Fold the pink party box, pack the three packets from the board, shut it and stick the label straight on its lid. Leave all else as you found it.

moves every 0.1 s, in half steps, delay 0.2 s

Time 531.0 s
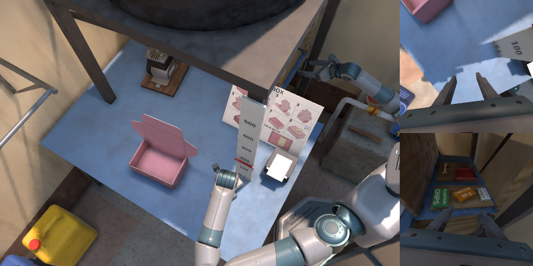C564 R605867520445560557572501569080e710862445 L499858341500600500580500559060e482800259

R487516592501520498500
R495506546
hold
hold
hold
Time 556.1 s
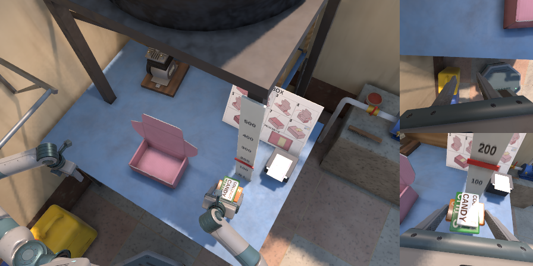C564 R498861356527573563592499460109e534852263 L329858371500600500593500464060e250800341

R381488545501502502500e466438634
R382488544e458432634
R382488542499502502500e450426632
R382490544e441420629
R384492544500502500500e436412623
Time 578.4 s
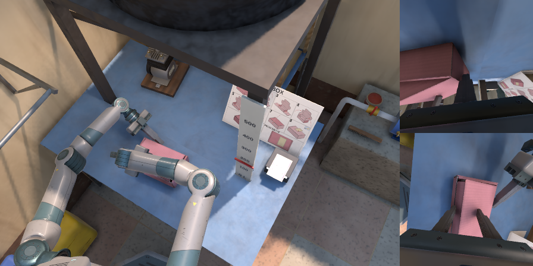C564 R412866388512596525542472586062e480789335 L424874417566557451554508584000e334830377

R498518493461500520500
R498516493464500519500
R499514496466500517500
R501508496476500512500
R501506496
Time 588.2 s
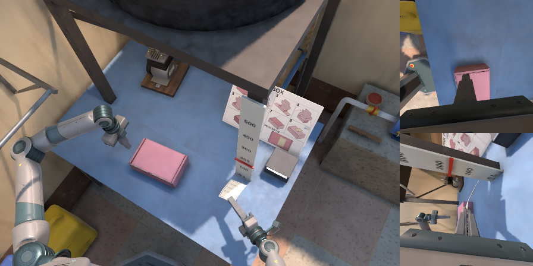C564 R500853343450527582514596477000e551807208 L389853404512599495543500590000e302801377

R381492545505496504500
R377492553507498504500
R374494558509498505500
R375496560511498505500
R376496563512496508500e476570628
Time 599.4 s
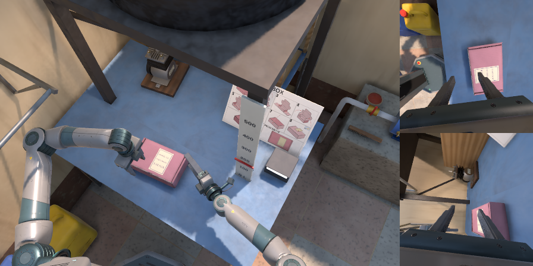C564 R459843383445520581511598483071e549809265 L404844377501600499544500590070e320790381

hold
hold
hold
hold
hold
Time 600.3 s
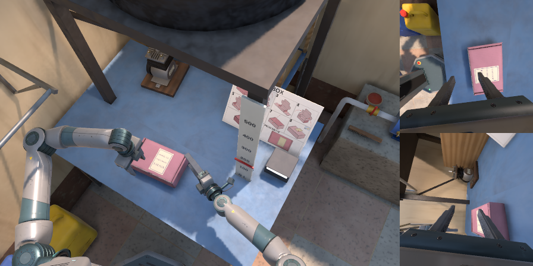C564 R459843383445520581511598483071e549809265 L405844377501600499544500590070e320790381

done
